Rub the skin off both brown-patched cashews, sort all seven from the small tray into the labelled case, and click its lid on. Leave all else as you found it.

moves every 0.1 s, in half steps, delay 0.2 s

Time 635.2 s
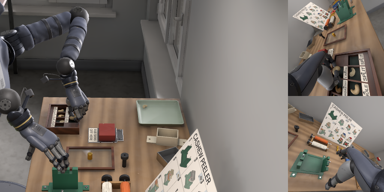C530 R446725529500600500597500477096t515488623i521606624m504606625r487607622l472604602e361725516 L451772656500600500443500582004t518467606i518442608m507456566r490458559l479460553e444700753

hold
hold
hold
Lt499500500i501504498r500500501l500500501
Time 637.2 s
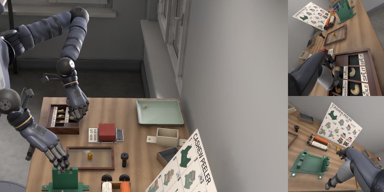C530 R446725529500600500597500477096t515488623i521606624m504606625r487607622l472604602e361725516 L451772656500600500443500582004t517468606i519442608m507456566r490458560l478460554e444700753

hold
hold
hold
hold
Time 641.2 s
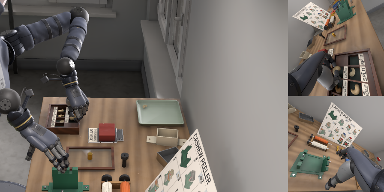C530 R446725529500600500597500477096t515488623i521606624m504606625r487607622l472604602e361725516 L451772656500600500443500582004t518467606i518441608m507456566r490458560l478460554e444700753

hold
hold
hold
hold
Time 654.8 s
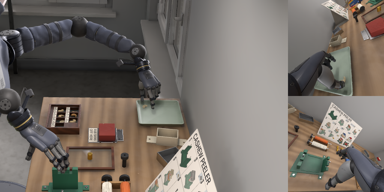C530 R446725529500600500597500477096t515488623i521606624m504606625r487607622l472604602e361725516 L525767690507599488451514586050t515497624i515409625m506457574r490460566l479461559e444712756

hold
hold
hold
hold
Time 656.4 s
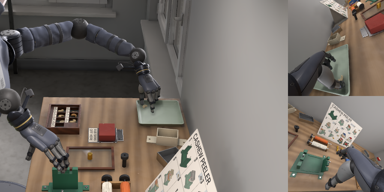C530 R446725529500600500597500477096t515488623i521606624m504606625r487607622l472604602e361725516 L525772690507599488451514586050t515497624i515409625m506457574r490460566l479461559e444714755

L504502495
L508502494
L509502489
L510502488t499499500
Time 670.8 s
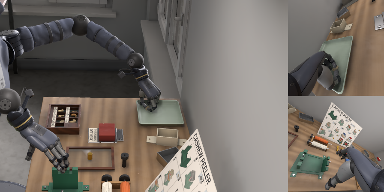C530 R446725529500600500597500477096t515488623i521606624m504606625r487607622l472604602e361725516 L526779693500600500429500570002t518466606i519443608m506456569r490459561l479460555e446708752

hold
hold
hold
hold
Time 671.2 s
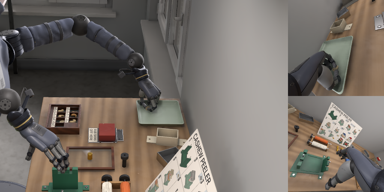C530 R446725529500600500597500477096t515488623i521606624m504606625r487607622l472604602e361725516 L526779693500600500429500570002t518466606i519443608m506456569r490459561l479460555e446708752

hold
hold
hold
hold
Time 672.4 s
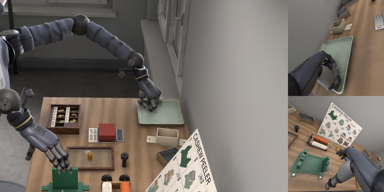C530 R446725529500600500597500477096t515488623i521606624m504606625r487607622l472604602e361725516 L526779693500600500429500570002t518466606i519443608m506456569r490459561l479460555e446708752

hold
hold
hold
hold
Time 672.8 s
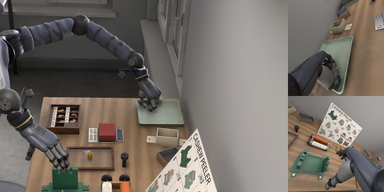C530 R446725529500600500597500477096t515488623i521606624m504606625r487607622l472604602e361725516 L526779693500600500429500570002t518466606i519443608m506456569r490459561l479460555e446708752

hold
hold
hold
hold
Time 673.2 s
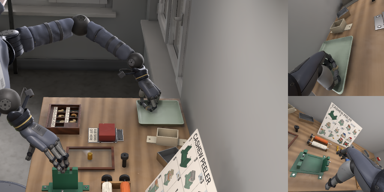C530 R446725529500600500597500477096t515488623i521606624m504606625r487607622l472604602e361725516 L526779693500600500429500570002t518466606i519443608m506456569r490459561l479460555e446708752

hold
hold
hold
hold
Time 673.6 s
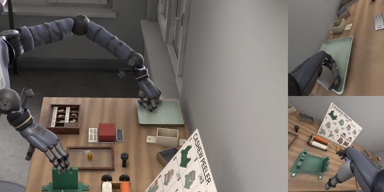C530 R446725529500600500597500477096t515488623i521606624m504606625r487607622l472604602e361725516 L526779693500600500429500570002t518466606i519443608m506456569r490459561l479460555e446708752

hold
hold
hold
hold
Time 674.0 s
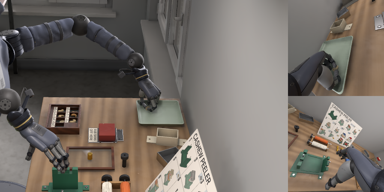C530 R446725529500600500597500477096t515488623i521606624m504606625r487607622l472604602e361725516 L526779693500600500429500570002t518466606i519443608m506456569r490459561l479460555e446708752

hold
hold
hold
hold
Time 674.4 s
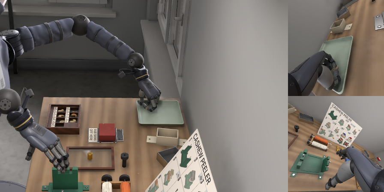C530 R446725529500600500597500477096t515488623i521606624m504606625r487607622l472604602e361725516 L526779693500600500429500570002t518466606i519443608m506456569r490459561l479460555e446708752

hold
hold
hold
hold
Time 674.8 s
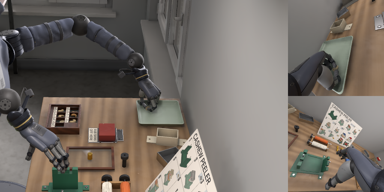C530 R446725529500600500597500477096t515488623i521606624m504606625r487607622l472604602e361725516 L526779693500600500429500570002t518466606i519443608m506456569r490459561l479460555e446708752

hold
hold
hold
hold
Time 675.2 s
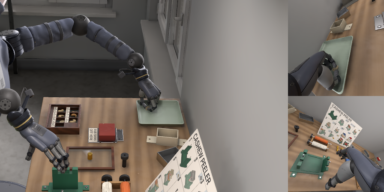C530 R446725529500600500597500477096t515488623i521606624m504606625r487607622l472604602e361725516 L526779693500600500429500570002t518466606i519443608m506456569r490459561l479460555e446708752

hold
hold
hold
hold
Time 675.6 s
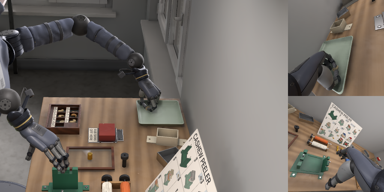C530 R446725529500600500597500477096t515488623i521606624m504606625r487607622l472604602e361725516 L526779693500600500429500570002t518466606i519443608m506456569r490459561l479460555e446708752

hold
hold
hold
hold
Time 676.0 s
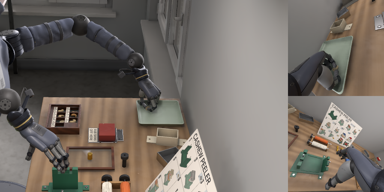C530 R446725529500600500597500477096t515488623i521606624m504606625r487607622l472604602e361725516 L526779693500600500429500570002t518466606i519443608m506456569r490459561l479460555e446708752

hold
hold
hold
hold
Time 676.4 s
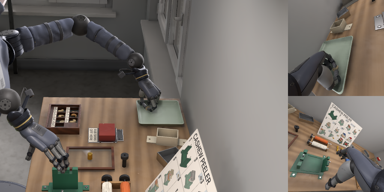C530 R446725529500600500597500477096t515488623i521606624m504606625r487607622l472604602e361725516 L526779693500600500429500570002t518466606i519443608m506456569r490459561l479460555e446708752

hold
hold
hold
hold
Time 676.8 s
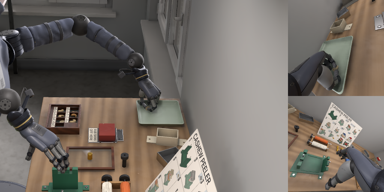C530 R446725529500600500597500477096t515488623i521606624m504606625r487607622l472604602e361725516 L526779693500600500429500570002t518466606i519443608m506456569r490459561l479460555e446708752

hold
hold
hold
L498478499
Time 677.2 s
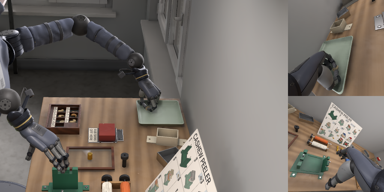C530 R446725529500600500597500477096t515488623i521606624m504606625r487607622l472604602e361725516 L526779693500600500429500570002t518466606i519443608m506456569r490459561l479460555e446708752

L491452495500498500500e493468505
L465432483500490500500
L435430468502482501500e471442525
L412452456502476501500e470464529
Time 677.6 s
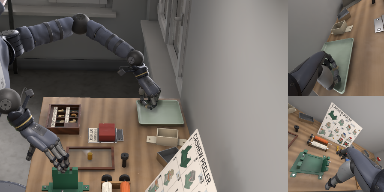C530 R446725529500600500597500477096t515488623i521606624m504606625r487607622l472604602e361725516 L525774693500600500429500570001t518466606i519443608m506456569r490459561l479460555e445705753

L401478449500470500500e476484524
L397494445500468500500e485488514
L395498444500468500500e497482497
L394500443499468502500
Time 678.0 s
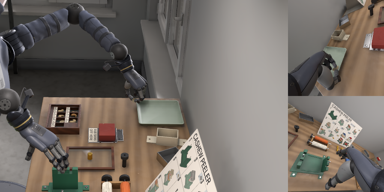C530 R446725529500600500597500477096t515488623i521606624m504606625r487607622l472604602e361725516 L508764684500600500418500557001t518466606i519443608m506456569r490459561l479460555e439697759

L394500443499468502500
L394500446499468502500
L395500447499470502500
L394500446500470503500t499499500i501503498e539472418
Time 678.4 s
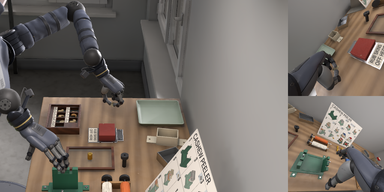C530 R446725529500600500597500477096t515488623i521606624m504606625r487607622l472604602e361725516 L485764672501600500407500536001t518466606i519443608m506456569r490459561l479460555e440694756

L395500444502468501500e545470396
L395500444502468501500e542472378
L395504444500468503500e535480367
L400512448499472502500e528492360
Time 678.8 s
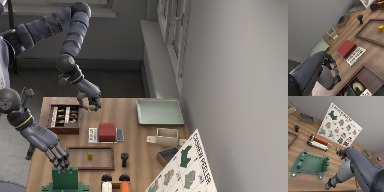C530 R446725529500600500597500477096t515488623i521606624m504606625r487607622l472604602e361725516 L463764660501600500401501514001t517466606i519443607m506456569r490459561l479460555e448689740

L409522453500478500500e520506364
L432526465500488500500e511516396
L457524479e505514439
L482514493
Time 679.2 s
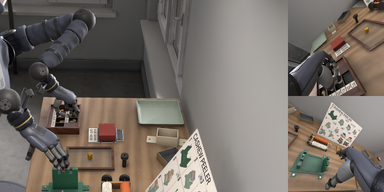C530 R446725529500600500597500477096t515488623i521606624m504606625r487607622l472604602e361725516 L442766649501600500400501495001t517466606i519443607m506456569r490459561l479460555e455687711

hold
L500500500
hold
hold
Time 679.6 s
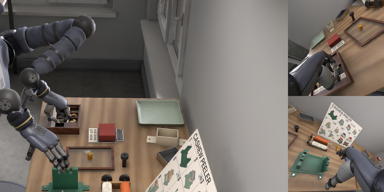C530 R446725529500600500597500477096t515488623i521606624m504606625r487607622l472604602e361725516 L436769646501600500400500493001t517466606i519443607m506456569r490459561l479460555e455689702

hold
hold
hold
hold
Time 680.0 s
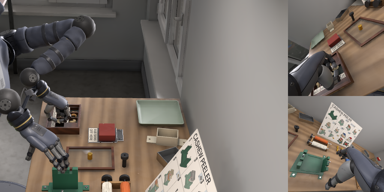C530 R446725529500600500597500477096t515488623i521606624m504606625r487607622l472604602e361725516 L436769646500600500400500493001t517466606i519443607m506456569r490459561l479460555e455689702

hold
hold
hold
hold
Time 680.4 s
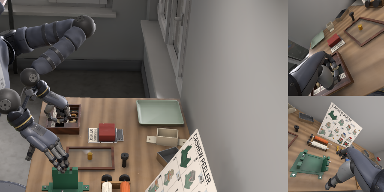C530 R446725529500600500597500477096t515488623i521606624m504606625r487607622l472604602e361725516 L436769646500600500400500493001t517466606i519443607m506456569r490459561l479460555e455689702

hold
hold
hold
hold
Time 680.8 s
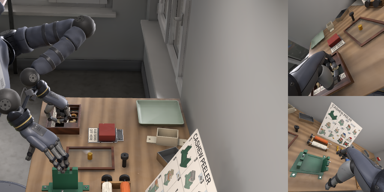C530 R446725529500600500597500477096t515488623i521606624m504606625r487607622l472604602e361725516 L436769646500600500400500493001t517466606i519443607m506456569r490459561l479460555e455689702

hold
hold
hold
Lt502499500i500503499
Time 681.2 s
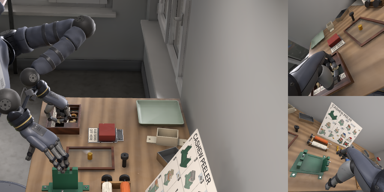C530 R446725529500600500597500477096t515488623i521606624m504606625r487607622l472604602e361725516 L436769646500600500400500493001t517466606i519443607m506456569r490459561l479460555e455689702

hold
hold
hold
hold
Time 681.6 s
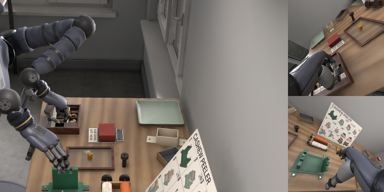C530 R446725529500600500597500477096t515488623i521606624m504606625r487607622l472604602e361725516 L436769646500600500400500493001t518466606i519443608m506456569r490459561l479460555e455689702

hold
hold
hold
hold
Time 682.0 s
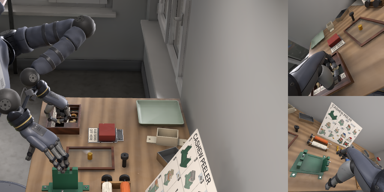C530 R446725529500600500597500477096t515488623i521606624m504606625r487607622l472604602e361725516 L436769646500600500400500493001t519466606i519443608m506456569r490459561l479460555e455689702

hold
hold
hold
hold
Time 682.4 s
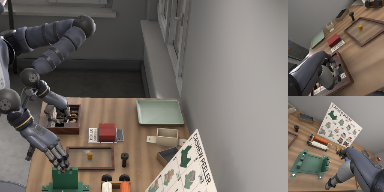C530 R446725529500600500597500477096t515488623i521606624m504606625r487607622l472604602e361725516 L436769646500600500400500493001t519466606i519443608m506456569r490459561l479460555e455689702

hold
hold
hold
Lt499499500
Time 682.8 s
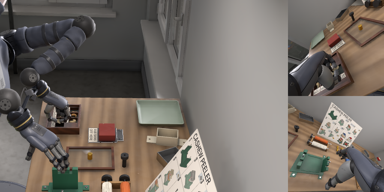C530 R446725529500600500597500477096t515488623i521606624m504606625r487607622l472604602e361725516 L436769646500600500400500493001t519466606i519443608m506456569r490459561l479460555e455689702

hold
hold
hold
hold
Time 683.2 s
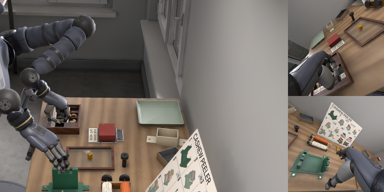C530 R446725529500600500597500477096t515488623i521606624m504606625r487607622l472604602e361725516 L436769646500600500400500493001t518466606i519443608m506456569r490459561l479460555e455689702

hold
hold
hold
hold
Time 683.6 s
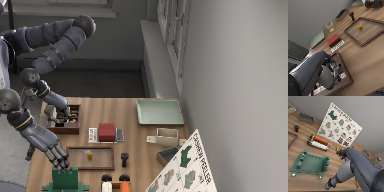C530 R446725529500600500597500477096t515488623i521606624m504606625r487607622l472604602e361725516 L436769646500600500400500493001t518466606i519443608m506456569r490459561l479460555e455689702

hold
hold
hold
hold
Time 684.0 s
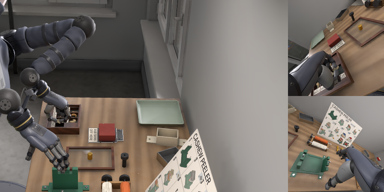C530 R446725529500600500597500477096t515488623i521606624m504606625r487607622l472604602e361725516 L436769646500600500400500493001t518466606i519443608m506456569r490459561l479460555e455689702

hold
hold
hold
hold
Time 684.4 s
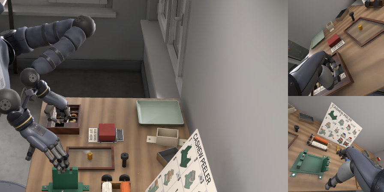C530 R446725529500600500597500477096t515488623i521606624m504606625r487607622l472604602e361725516 L436769646500600500400500493001t518466606i519443608m506456569r490459561l479460555e455689702

hold
hold
hold
hold
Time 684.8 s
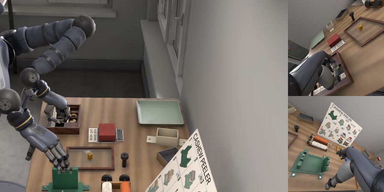C530 R446725529500600500597500477096t515488623i521606624m504606625r487607622l472604602e361725516 L436769646500600500400500493001t518466606i519443608m506456569r490459561l479460555e455689702

hold
hold
hold
hold
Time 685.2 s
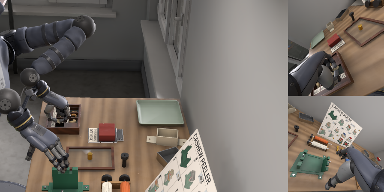C530 R446725529500600500597500477096t515488623i521606624m504606625r487607622l472604602e361725516 L436769646500600500400500493001t518466606i519443608m506456569r490459561l479460555e455689702

hold
hold
hold
hold
